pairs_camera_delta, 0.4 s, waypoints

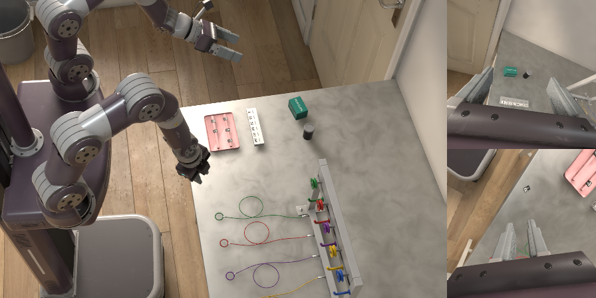R -68 75 1827, 17 42 89, 54 -80 27, 24. L 35 -297 1847, 89 30 34, 8 64 -76, 94. Camera 1695, 1 -53 -85

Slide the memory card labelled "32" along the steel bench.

R: position x=-9 y=-37 z=+31 rotation rx=-5.7 ry=-12.4 rz=-6.1 | L: position x=+0 y=+0 z=+0 rotation rx=+0.0 ry=+0.1 rz=+0.0
